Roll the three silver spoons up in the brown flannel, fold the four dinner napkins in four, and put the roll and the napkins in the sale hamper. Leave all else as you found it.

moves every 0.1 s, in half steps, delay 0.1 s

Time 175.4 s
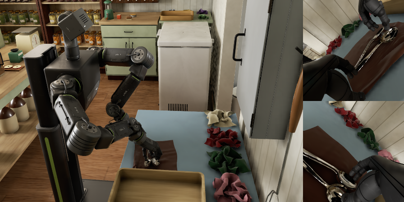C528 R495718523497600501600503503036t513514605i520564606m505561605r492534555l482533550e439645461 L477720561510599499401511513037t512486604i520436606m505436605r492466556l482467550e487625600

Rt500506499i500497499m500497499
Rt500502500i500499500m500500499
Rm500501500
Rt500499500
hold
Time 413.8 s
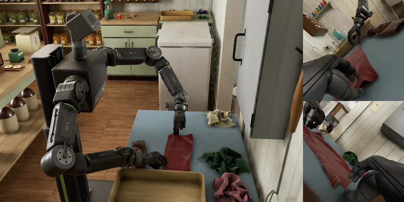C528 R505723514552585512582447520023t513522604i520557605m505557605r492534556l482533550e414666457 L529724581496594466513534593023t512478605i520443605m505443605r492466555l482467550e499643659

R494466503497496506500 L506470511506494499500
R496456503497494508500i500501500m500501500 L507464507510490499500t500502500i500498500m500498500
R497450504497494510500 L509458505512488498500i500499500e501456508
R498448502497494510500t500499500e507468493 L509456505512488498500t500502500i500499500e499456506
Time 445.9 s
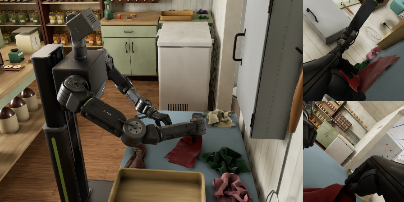C528 R551703566508587549514450586000t512533605i521539605m505543605r492536547l482535543e477668501 L516715573545577455447564556038t513486604i520435605m505435605r492466555l482467550e453695673

R489484508500522500500 L514488563503542504500t500501500i500499500m500499500
R489486508500524500500 L516490558500540502500t500501500i500499500
R489488508500526500500 L517494556500540502500t500502500i500499500m500499500
R489488509500528500500 L523498555500540502500i500499500
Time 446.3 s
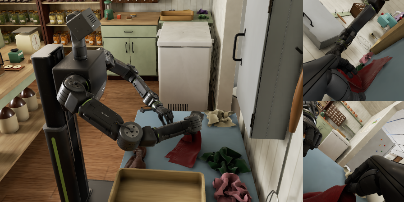C528 R550701567514587547525451583000t512533605i521539605m505543605r492536547l482535543e474669495 L518714582532578447460562567040t512487604i520434605m505434605r492466555l482467550e461679685

R489488509498530500500 L529500555500540500500i500499500m500499500
R489488511498532500500 L536502556500542500500i500499500m500499500
R489490511498534502500e498460466 L540504555500542500500t500501500i500498500m500499500
R489490511498538502500e508438467 L541504555502542500500m500499500
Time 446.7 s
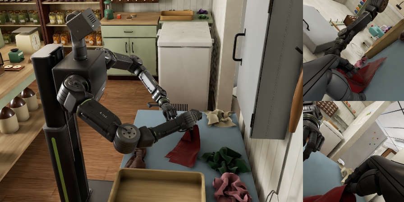C528 R549700568521588543538452579000t512533605i521539605m505543605r492536547l482535543e472667489 L522714590521578441475563574043t512488604i520433605m505433605r492466555l482467550e468666689

R487492512496540503500e514424472 L543504551502540500500t500502500m500498500
R486490514496538503500 L542504545502536500500t500501500m500499500
R484490516498538502500 L539504539502534502500t500501500i500499500m500499500
R486490518500538502500 L535504534500528502500m500499500
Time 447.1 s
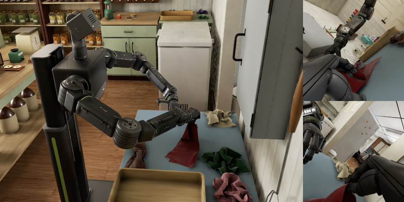C528 R548699570528589536554455571000t512533605i521540605m505542605r492536547l482535543e473658485 L528715598508578438490562578046t512490604i520432605m505432605r492466555l482467550e475660686

R492492515500542502500 L530506528500524500500t500501500i500499500
R498492512498544500500 L523504521500518500500
R499494510498546500500 L516504514502514500500
R499496510498546502500 L509502507
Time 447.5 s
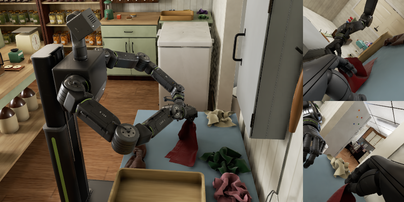C528 R547698572533590529568456559000t512533605i521540605m505542605r492536547l482535543e471665486 L533716602500578438500562578047t512490604i520431605m505431605r492466555l482467550e480660682

R497500510498548502500 L506500503502506500500
R498502512498550502500 L504500501500504500500
R498504514498550502500 L504502501
R500506516499552504500 L502502502500502500500
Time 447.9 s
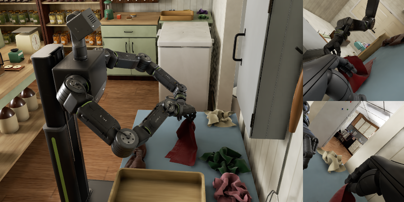C528 R547698574537591519581458541000t512534605i521540605m505542605r492536547l482535543e469675492 L534716603497578438503562578047t512490604i520431605m505431605r492466555l482467550e482660680

R498508516499552504500t502515495e511532567 L502502502500502500500
R498508514499550504500 L502500500
R498508514499548504500 L502500500
R498508512499544504500 L502500500500502500500
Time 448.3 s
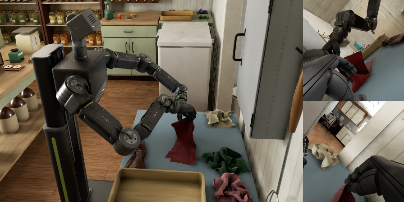C528 R547700576539592509590460518000t512534605i521540605m505543606r492536547l482535543e470681502 L535717603497578438503562578047t512490604i520431605m505431605r492466555l482467550e483661679

R498508512498538502500
R497506510498532502500
R497506508498526502500m499493497
hold
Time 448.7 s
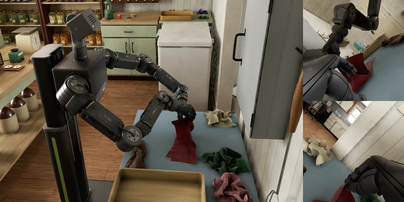C528 R547701578538593500593462500000t513534605i521540605m505543606r492536547l482535543e471683511 L535717604496578438504562578047t512490604i520431605m505431605r492466555l482467550e483661678

hold
R498500498500504500500i496493497
hold
hold
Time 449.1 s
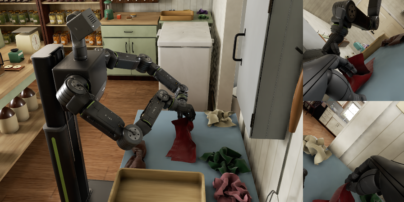C528 R547702578537593498593463495000t512534605i520541605m505542606r492536547l482535543e472684515 L535717604496578438504562578047t512490604i520431605m505431605r492466555l482467550e483661678

hold
Ri498492497
hold
R500500498
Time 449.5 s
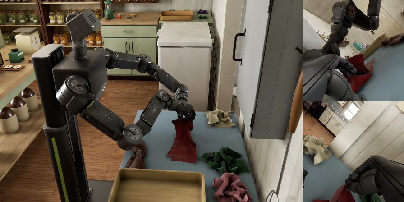C528 R547702578537593498593463494000t512534605i520541605m505542606r492536547l482535543e472684515 L535717604496578438504562578047t512490604i520431605m505431605r492466555l482467550e483661678

hold
hold
hold
hold
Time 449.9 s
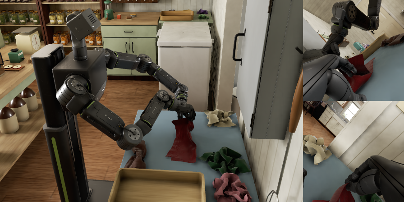C528 R547702578537593498593463494000t512534605i521540605m505542606r492536547l482535543e472684515 L535717604496578438504562578047t512490604i520431605m505431605r492466555l482467550e483661678

hold
hold
R500504500500500502500 L496496503502500500500
R502510502 L495494509504498499500t500499500m500501500
R507518507501498506500 L492490515508496499500i500501500
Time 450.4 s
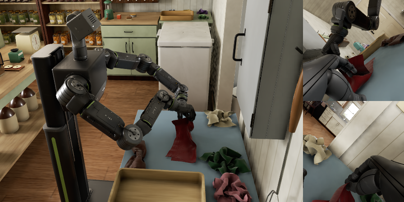C528 R547702578537593498593463494000t512534605i521540605m505542606r492536547l482535543e472684515 L535717604496579438504562578047t512490604i520431605m505431605r492466555l482467550e483661678

R509526509501496506500 L490488519510496499500t500498500i500502500m500502500
R512530513499494510500 L491486521512496498500t501495500m500502500l500500499
R514534512499492510500 L491486521512496498500t500498500i500502500
R516536512500490512500 L491486523512494498500t500496500i500502500m500502500
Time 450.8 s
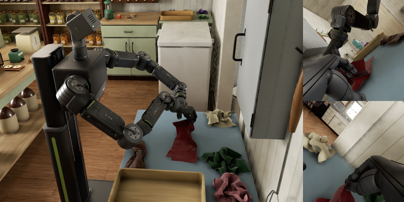C528 R549706580533594499594467496000t512534605i521540605m505542606r492536547l482535543e472684517 L534715607498581442503558581042t513488605i520433605m505433605r492466555l482467550e481659681

R518536514502490512500 L491486521512494498500t500501500i500501500m500501500
R520536514500488514500 L492488519512494498500t500501500i500501500m500501500
R522534513500486514500 L494492515512496500500t500501500
R526534515500482516500 L497494508512496500500t500495499i500503499m500503499
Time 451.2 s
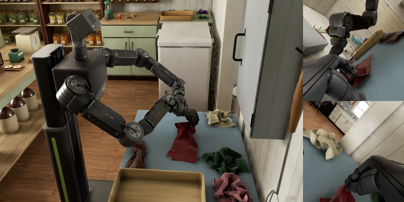C528 R552712582527596500596473502000t512534605i521540605m505542606r492536547l482535543e473683519 L533714610500585447500553585041t512487605i520434605m505434605r492466555l482467550e479655685

R528534514500480516500 L499496504514496500500t500498500i500502500m500502500
R528532512500478518500 L498496502514496500500t500497500i500502500m500502500
R524530511498476516500e521472519 L498496502514496500500t501493499i500504500m500504499r500500498l500500499
R519528510498474514500 L498496502512498500500t500499500i500501500m500501500r500500501l501500500
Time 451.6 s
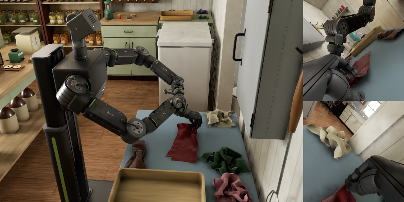C528 R556718585518598502598482512000t512534605i521540605m505542606r492536547l482535543e475681523 L533714612501588453498547588035t513484604i520436605m505436605r492466555l482467550e479652686

R517526506498472512500 L498496502512498498500t500495500i500503500m500503500r500500499
R515524504497470510500 L498498500512498500500t499502501i500500501m500500501r500500501l500500501
R513520504499470510500 L498498500512498500500t500501500i500501500m500501500
R508516503499472508500
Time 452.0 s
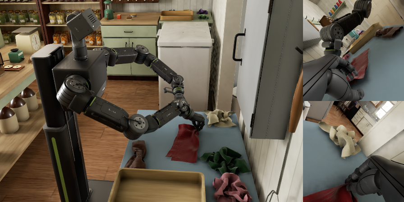C528 R559722586510599502596490527000t512535605i521540605m505542606r492536547l482535543e478677525 L533713612502591459497541591030t513481604i520439606m505439605r492466555l482467550e479650687

R506512501499478506500 L498498498508498499500
hold
R500502500500492500500
hold
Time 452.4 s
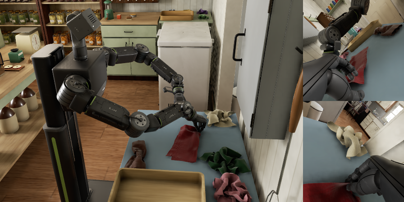C528 R560724587506600502593493537000t512535605i521540605m505542606r492536547l482535543e479675526 L533713613502593463497537593031t513482604i520439605m505439605r492466555l482467550e479648687

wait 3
Rt502513496i497494498m500495497r500500501
Rt501508497i498498499m500497498r500500503l501499503 L498498498498502500500
R498498498500500502500t501497499i500507501m500505499r500498506l501498505 L498500498
Rt501500499i500505501m500501499r500498507l501498506 L500500498
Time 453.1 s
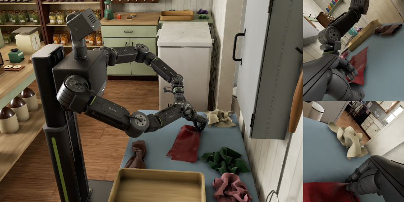C528 R560724587507600503592493538000t512535605i520540605m505543606r492536548l482535543e479675526 L533713613502593463497537593031t513482604i520439605m505439605r492466555l482467550e479648687

R498496498t501495499i500510500m500507499l500499502 L500500498498502500500
R498494498500500500500t501498500m500503500r500499503l500500501 L500500498496504501500
R498484498500498498500t501493500i500511498m500507500l500500501 L497500496496504501500
R498472500501498496500t500497501i500504500m500502501 L499502496496504501500
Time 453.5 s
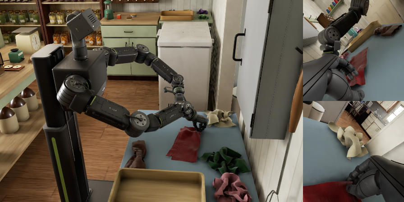C528 R560724587506600503592493538004t512531604i520547605m505548605r492534555l482533548e479675526 L534714612501592462498539592031t513482604i520439605m505439605r492466555l482467550e480649686

R500460500503496496500t500493500i500506500m500507500 L499500496496504501500
R498454498503494496500t500496500i500502500m500504500l500500501 L500502498496504501500
R490456485503490496500t500494500i500505500m500507500 L500502498494504501500
R480460470503486496500t500498500i500501500m500502500 L500502498494504501500
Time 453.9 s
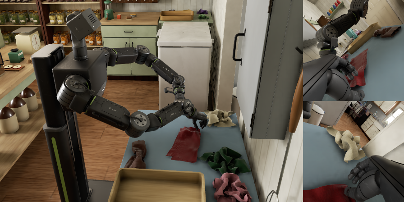C528 R560720587508600504591491540016t513525604i520554605m505554605r492533555l482533549e480674525 L534714612500591459500541591031t513482604i520439605m505439605r492466555l482467550e480650686

R462464444503480496500t500496500i500503500m500503500 L499502496494506501500
R445468420503476496500e475504388 Lt500501500i500499500m500499500
R430472400501472496500 L499500496496506499500
R421474389502470498500m500501500 L497502496496504499500
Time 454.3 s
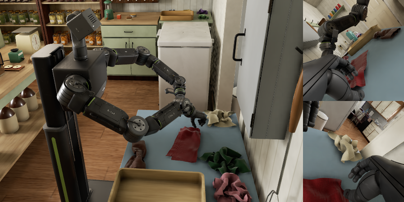C528 R556714581510599506587488547023t512521604i520557605m505557605r492533555l482533550e478675514 L534715612498590457502543590031t513482604i520439605m505439605r492466555l482467550e481652684

R417480390502470498500 L500502498496504501500
R416486398500470500500 L500502498494504501500
R420494410500470500500 L500500498494504501500
R423500421498472502500 L500502498496504501500
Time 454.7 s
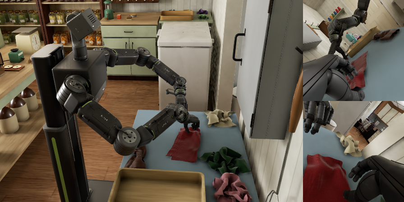C528 R545711565511599508579486560025t512520604i520558605m505558605r492533555l482533550e470675493 L534715611497589455504546589032t513483604i520438605m505438605r492466555l482467550e481653683

R424506429497472504500 L500502498496506501500
R423510435495472505500
R424516439495474507500 L500502498496504501500
R424520443495474507500
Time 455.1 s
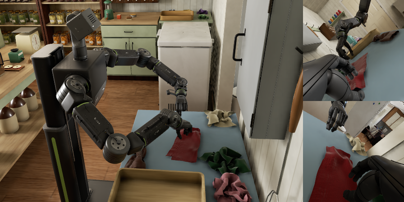C528 R533711553509599508569488571025t512520604i520558605m505558605r492533555l482533550e461673480 L534715611496588452506548588032t513483604i520438605m505438605r492466555l482467550e482654682

R429520449493476507500 L498500498496502499500
R434520456493478507500 L500500498t500501500i500499500m500499500
R445518467495482507500 L500500498498502498500
R456514475497486506500 L500500498498502500500
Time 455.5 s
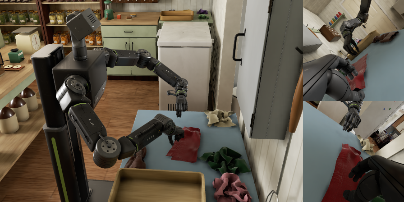C528 R522714545505600506560492580025t512520604i520558605m505558605r492533555l482533550e453671472 L534716611495587451507549587033t513483604i520438605m505438605r492466555l482467550e482655682

R474508483
R485504490498496502500
hold
hold
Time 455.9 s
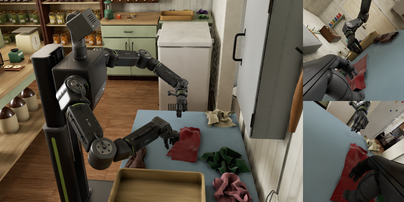C528 R517716542502600505555495583025t512520604i520558605m505558605r492533555l482533550e450670469 L535716611495587450508550586034t512484604i520437605m505437605r492466555l482467550e483655681

hold
hold
R500502502498500500500 L505502495502502500500i500501500m500501500
R501504504498502500500 L513506488504502499500i500500501m500499500
R503506504496504503500 L521512479506504499500t500495500i500502500m500502500
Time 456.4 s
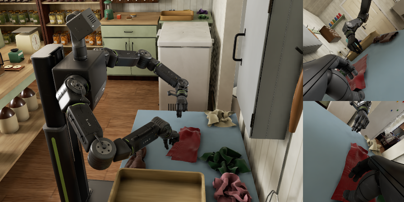C528 R517716542502600504555495583025t512520604i520558605m505558605r492533555l482533550e450670469 L535716610495587450508550586034t512484604i520438605m505438605r492466555l482467550e483655681

R503510504496506503500 L527516472506504499500t500499500i500501500
R503512504494506503500 L530520468508504497500t500497500i500503499
R503514504494506503500 L530520466508504497500t500501500i500501500m500499500
R501514504 L524520465508504497500m500501500
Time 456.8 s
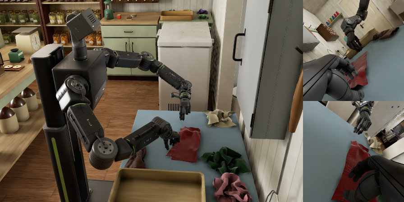C528 R518718543501600502557498582025t512520604i520558605m505558605r492533555l482533550e451670471 L539719607494588453510547588030t513481604i520440605m505439605r492466555l482467550e487657675

R501516504496504501500 L518520465m500499500
R498518502 L510518466506502499500t500496500i500502500m500503500
R498520502498502500500 L504518467506500499500t500499500i500501500m500501500
R498520500 L498514470t500497500i500502500m500502500
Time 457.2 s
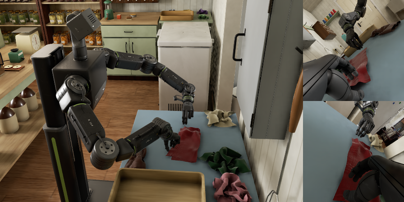C528 R518720543500600500559500581025t512520604i520558605m505558605r492533555l482533550e452671472 L542722602494590456512544589028t513481604i520441605m505440605r492466555l482467550e491659668

R498522500498500502500 L496512470t500501500i500499500
R498520500 L495508474i500499500
R498520500 L495504476t500501500i500499500
R498516500 L495500476
